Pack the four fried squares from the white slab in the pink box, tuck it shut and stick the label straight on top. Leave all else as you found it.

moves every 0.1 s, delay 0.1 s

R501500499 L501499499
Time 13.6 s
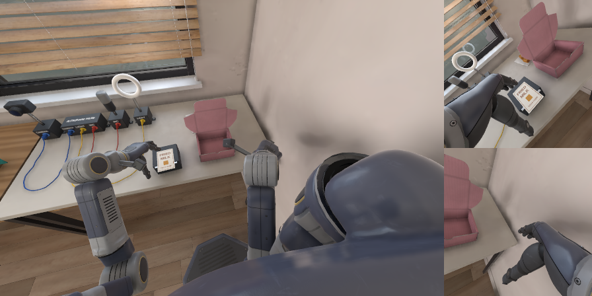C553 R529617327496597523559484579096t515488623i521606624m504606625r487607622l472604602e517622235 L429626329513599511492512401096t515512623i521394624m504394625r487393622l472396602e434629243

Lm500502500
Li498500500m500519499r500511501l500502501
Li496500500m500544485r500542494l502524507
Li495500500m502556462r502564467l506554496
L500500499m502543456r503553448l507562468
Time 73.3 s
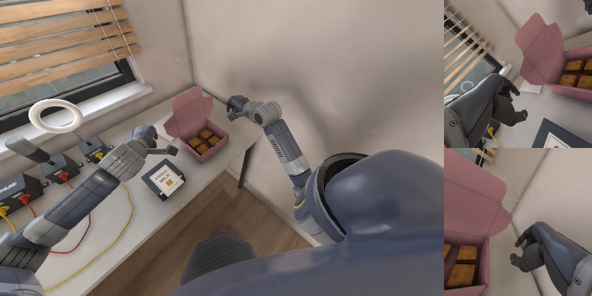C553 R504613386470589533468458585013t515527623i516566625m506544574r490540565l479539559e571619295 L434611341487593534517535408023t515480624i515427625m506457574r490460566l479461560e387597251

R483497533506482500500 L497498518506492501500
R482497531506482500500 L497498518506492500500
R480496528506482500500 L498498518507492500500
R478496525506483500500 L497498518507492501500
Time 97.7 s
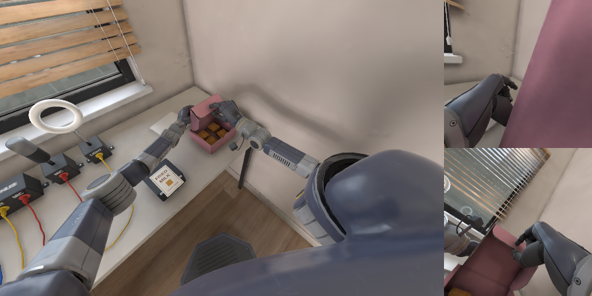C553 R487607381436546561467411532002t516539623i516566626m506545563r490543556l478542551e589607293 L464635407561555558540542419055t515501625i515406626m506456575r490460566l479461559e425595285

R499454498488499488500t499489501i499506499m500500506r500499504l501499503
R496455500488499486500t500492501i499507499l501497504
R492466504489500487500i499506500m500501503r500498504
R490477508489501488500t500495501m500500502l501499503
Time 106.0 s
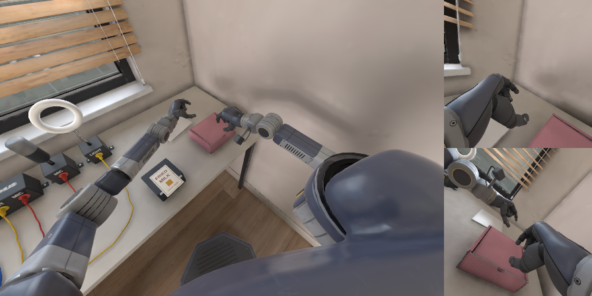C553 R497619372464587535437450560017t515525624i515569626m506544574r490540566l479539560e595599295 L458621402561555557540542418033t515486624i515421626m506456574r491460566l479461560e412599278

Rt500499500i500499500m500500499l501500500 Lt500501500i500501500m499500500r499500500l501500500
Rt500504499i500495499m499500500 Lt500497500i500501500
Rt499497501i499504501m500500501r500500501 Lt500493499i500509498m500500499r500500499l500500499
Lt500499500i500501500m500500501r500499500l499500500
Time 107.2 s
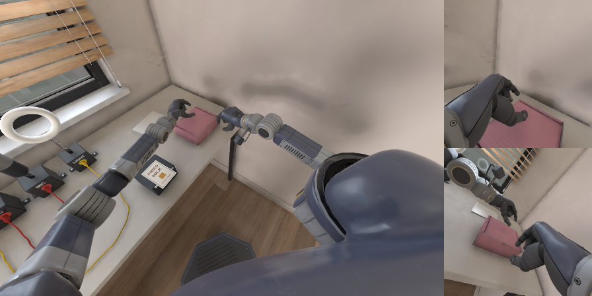C553 R496619372464586535437450560012t515528624i515565625m506544574r490540566l479539560e594599295 L458620401561555557539542418024t515481625i515426625m506456574r490460566l478461560e411599277

B478527453
B485518467
B493508484
hold
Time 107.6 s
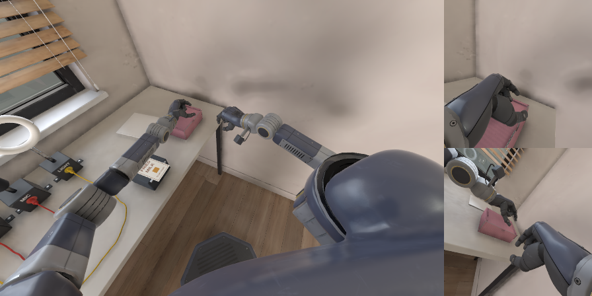C553 R497619373464587535437450560012t515528624i515565625m506544574r490540566l479539560e595599296 L458621402561555557540542418024t515481625i515426625m506456574r490460566l478461560e412598279

hold
hold
hold
hold
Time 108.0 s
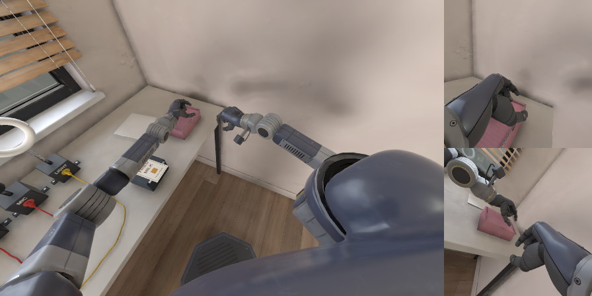C554 R496620372464587534437450560012t515528624i515565625m506544574r490540566l479539560e594599294 L458621401561555557539541418024t515481625i515426625m506456574r490460566l478461560e412598277

hold
L500499499
hold
hold
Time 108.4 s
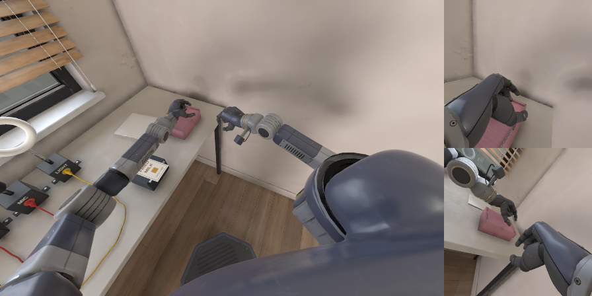C553 R497619372464587535437450560012t515528624i515565625m506544574r490540566l479539560e595599295 L458621402561555557539542418024t515481625i515426625m506456574r490460566l478461560e412599278

R487503483503497504500 L486495498500499506500t500499500i500501500
R474506467505494507500 L473491498500499513500
R469507461506493509500 L467489498500499515500
R469507461505492509500 L467490499500499515500
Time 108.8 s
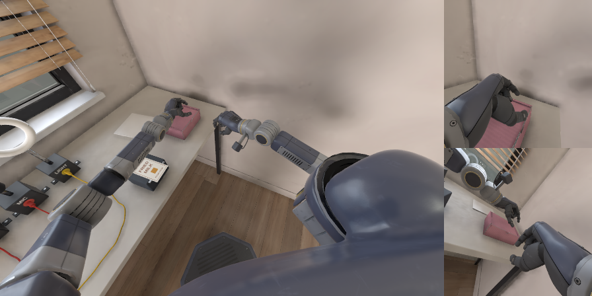C554 R491621366458583536438445555012t515528624i515565625m506544574r490540566l479539560e593604289 L452619402555560558536545418024t515480625i515427625m506456574r490460566l478461560e408596277

R470508462505492509500 L468491500499499515500
R470508463506492509500 L469491500499499516500
R470508462506492509500 L470491500500499516500
R470508462505492509500 L469491499500499515500
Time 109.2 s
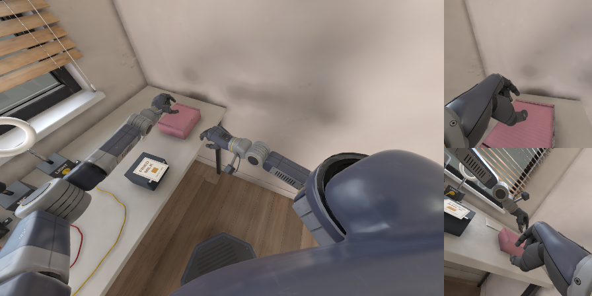C553 R477624350443573537441432542012t515528624i515565625m506544574r490540566l479539560e589612281 L437616402539572558526552418023t515480625i515427625m506456574r490460566l478461560e401588277

R470509463505492509500 L468490499499499515500
R470509463505493509500 L469491499499499515500
R470509463505493509500 L469491500500499515500
R470508463505492509500 L470492500500499515500
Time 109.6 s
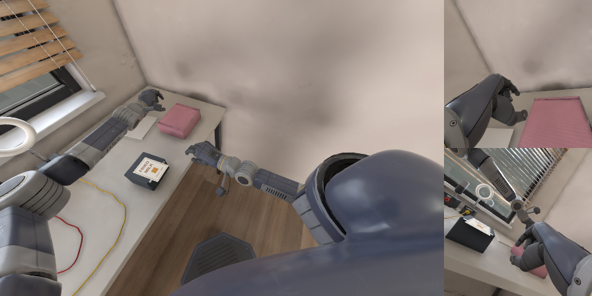C553 R465627336431563536446422531012t515528624i515565625m506544574r490540566l479539560e585616278 L425613403523578558516555418023t515480625i515427625m506456574r490460566l478461560e395578277

R470508462506492508500 L470491499500499515500e494478501
R472508466505493508500 L472492499500499514500
R483505478503495505500 L482495499500499509500
R494502491 L495498499
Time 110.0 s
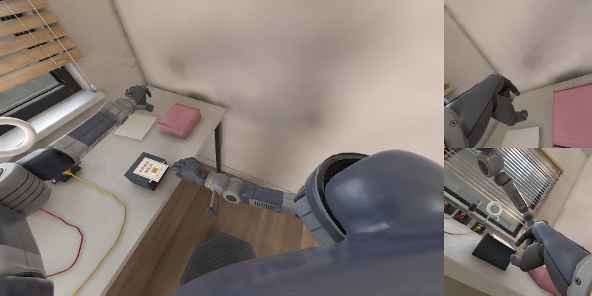C553 R450630318418549532455413518012t515528624i515565625m506544574r490540566l479539560e578621279 L409609403501582558503558418023t515480625i515427625m506456574r490460566l478461560e392570277

L501499499
hold
hold
hold
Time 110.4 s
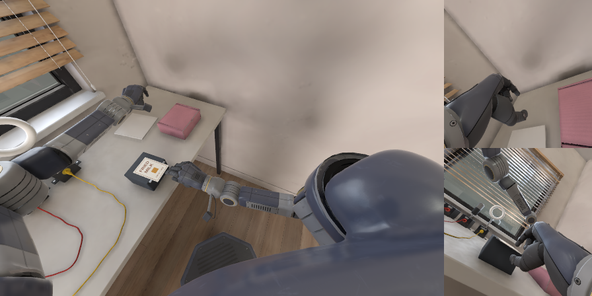C553 R448631316417547530456412516012t515528624i515565625m506544574r490540566l479539560e577621279 L407609403499582558502558418023t515480625i515427625m506456574r490460566l478461560e392569277

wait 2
R501499500
L502500499
R501500500
hold
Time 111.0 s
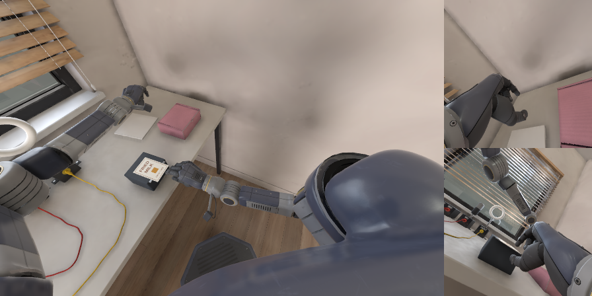C553 R448631316417547530456412516012t515528624i515565625m506544574r490540566l479539560e577621280 L408609403499582558502558418023t515480625i515427625m506456574r490460566l478461560e392569277

hold
hold
R490501502
R481502505 L501499499
R480502505
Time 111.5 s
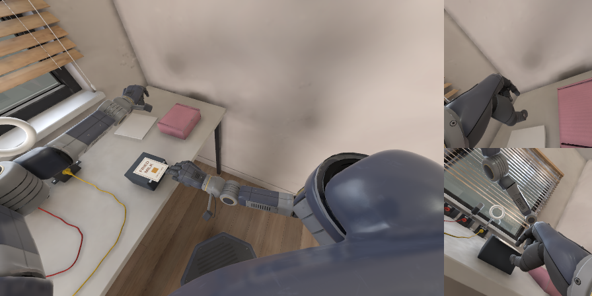C553 R447631317417547531456412516012t515528624i515565625m506544574r490540566l479539560e575622280 L408609403499582558502558418023t515480625i515427625m506456574r490460566l478461560e392570277

R485500505
R488499504
R489499503
R493499501
